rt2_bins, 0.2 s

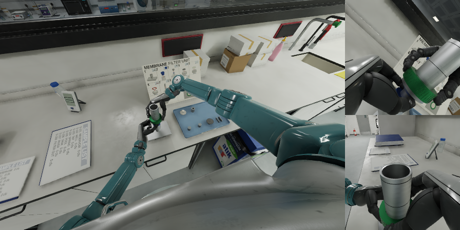R 486 -62 153, -54 35 -77, 55 84 -1, 63, tips 15 6 124, 21 84 126, 4 84 126. L 480 -55 112, 37 -93 -2, -93 -37 -1, 10, tips 15 -29 125, 15 -63 126, 7 -45 65. Base. Camera 92 -24 653, 59 -20 -78, -33 -95 0

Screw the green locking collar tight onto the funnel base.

0 128 127 126 128 128 107 130 128 130 128 128 126 127 128 126 127 128 128 128 128 128 128 255 128 128 128 128 128 128 128 128 128 128 128 128
